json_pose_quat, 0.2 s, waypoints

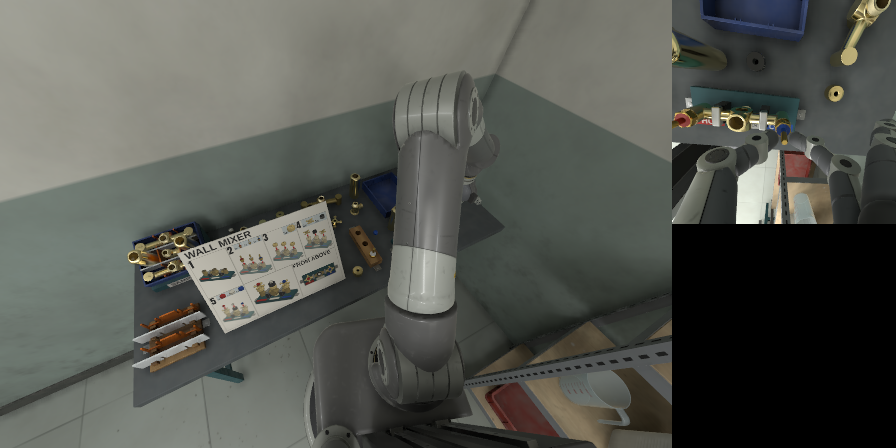R 520 -318 127, 2 -5 -100, 38 -92 6, 14, tips 0 -20 175, 30 119 162, 0 18 178, -30 125 157. Camera 13 147 819, 59 -8 -80, -13 -99 0
{"arm": {"position": [0.520, -0.318, 0.127], "rotation": [0.028, 0.980, 0.196, 0.006], "gripper": 0.014, "thumb": [0.000, -0.020, 0.175], "index": [0.030, 0.119, 0.162], "middle": [0.000, 0.018, 0.178], "ring": [-0.030, 0.125, 0.157]}}

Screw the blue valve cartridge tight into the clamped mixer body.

{"arm": {"position": [0.519, -0.318, 0.127], "rotation": [0.026, 0.916, 0.399, 0.012], "index": [0.030, 0.122, 0.159]}}
